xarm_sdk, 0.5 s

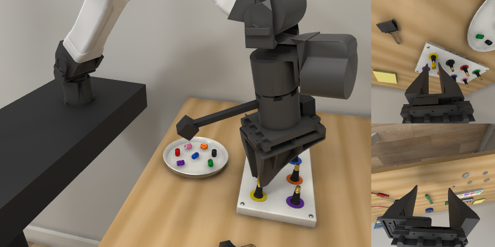R 338 -325 75, 40 14 -91, 9 98 19, 75. L 492 160 61, 20 14 -97, -58 82 0, 24. Camera 523 -261 392, -30 81 -50, 94 34 -1
right.set_servo_cartesian([337.9, -324.9, 75.0, 168.1, 22.2, 170.4])
right.set_gripper_position(850)
left.set_servo_cartesian([491.7, 159.9, 60.9, -179.9, 14.1, -144.8])
left.set_gripper_position(277)

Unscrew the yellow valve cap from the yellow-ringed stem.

right.set_servo_cartesian([337.8, -324.9, 75.0, 168.1, 22.2, 170.3])
left.set_servo_cartesian([490.1, 161.8, 61.5, -179.2, 14.3, -205.2])
